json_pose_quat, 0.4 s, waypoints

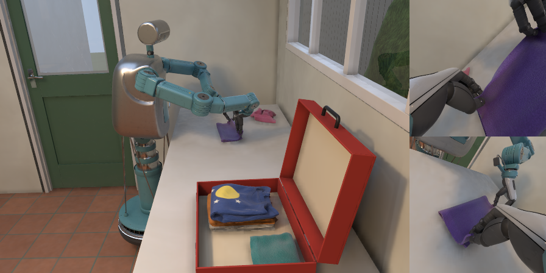R 553 -152 56, 0 0 -100, -32 95 0, 0, tips 15 39 125, 23 49 125, 4 52 126. L 529 66 46, 13 -1 -99, -99 5 -13, 2, tips 15 -42 122, 21 -58 125, 5 -59 125. Base. Camera 309 -1892 749, 3 92 -38, 100 -5 -5
{"right": {"position": [0.553, -0.152, 0.056], "rotation": [0.001, 0.163, -0.987, 0.002], "gripper": 0.000, "thumb": [0.015, 0.039, 0.125], "index": [0.023, 0.049, 0.125], "middle": [0.004, 0.052, 0.126]}, "left": {"position": [0.529, 0.066, 0.046], "rotation": [0.045, -0.689, 0.722, -0.047], "gripper": 0.002, "thumb": [0.015, -0.042, 0.122], "index": [0.021, -0.058, 0.125], "middle": [0.005, -0.059, 0.125]}, "base": [0.000, 0.000, 0.000]}

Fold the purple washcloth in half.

{"right": {"position": [0.555, -0.146, 0.028], "rotation": [0.000, 0.181, -0.983, 0.002], "thumb": [0.018, 0.067, 0.114], "index": [0.019, 0.033, 0.118], "middle": [0.005, 0.043, 0.121]}, "left": {"position": [0.524, 0.068, 0.025], "rotation": [0.048, -0.689, 0.721, -0.050], "gripper": 0.000, "thumb": [0.018, -0.057, 0.115], "index": [0.020, -0.044, 0.119], "middle": [0.005, -0.051, 0.122]}}
